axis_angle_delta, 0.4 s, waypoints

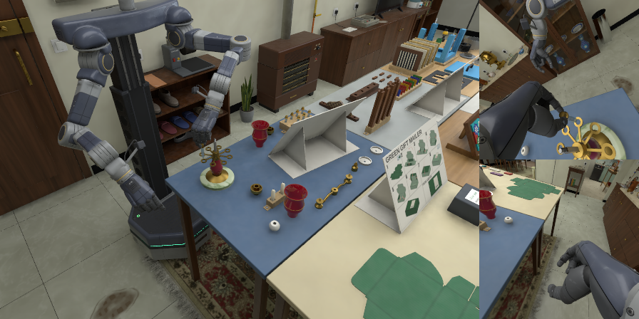R 548 -361 152, 7 40 -91, 98 -20 -1, 24, tips 15 19 124, 15 74 125, 7 44 74, -10 40 66, -21 39 59. L 475 -88 216, 3 -3 -100, -15 99 -4, 1, tips 15 -35 124, 16 -58 125, 7 -45 63, -10 -43 56, -22 -42 51. Base. Camera 1230 -719 917, -52 58 -63, 75 66 0

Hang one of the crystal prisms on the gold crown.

right position: 0.0 0.0 0.0; rotation: 0.15 -0.49 -0.86 0.9; gripper: 2.4; thumb: 0.0 0.0 0.0; index: 0.0 0.1 0.0; middle: 0.0 0.0 0.0; ring: 0.0 0.0 -0.1; little: 0.0 0.0 0.0
left position: 0.3 0.1 -3.7; rotation: 0.12 0.98 0.14 0.1; gripper: 0.0; thumb: 0.2 -1.6 -0.5; index: 0.3 1.5 -0.5; middle: 0.0 0.0 0.0; ring: 0.0 0.0 0.0; little: 0.0 0.0 0.0
base: -0.1 0.0 0.0
